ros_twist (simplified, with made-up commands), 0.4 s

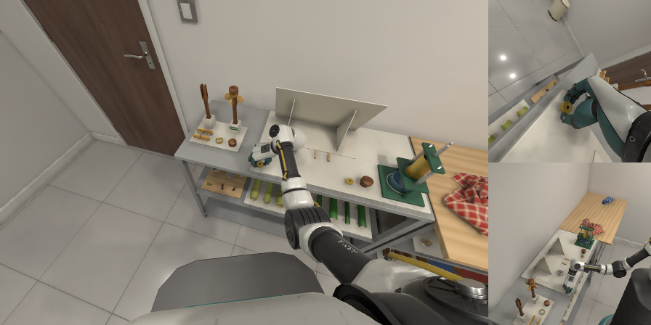R 566 -131 35, 24 -3 -97, 12 99 0, 25, tips 15 26 125, 24 65 126, 7 66 126, -10 40 66, -22 39 60. Base. Camera 70 -10 705, 60 -6 -79, -10 -99 0

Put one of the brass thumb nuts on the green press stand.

twist: {linear: {x: 0.000, y: -0.002, z: 0.008}, angular: {x: 0.00, y: 0.00, z: 0.00}}
gripper: {position: 0.006}
thumb: {thumb_x: 0.009, thumb_y: 0.092, thumb_z: -0.037}
index: {index_x: -0.005, index_y: -0.044, index_z: -0.017}
middle: {middle_x: -0.003, middle_y: -0.037, middle_z: -0.017}
ring: {ring_x: 0.000, ring_y: 0.000, ring_z: -0.010}
little: {little_x: 0.002, little_y: 0.000, little_z: -0.007}
cmd_vel: {linear: {x: 0.000, y: 0.000}, angular: {z: 0.000}}
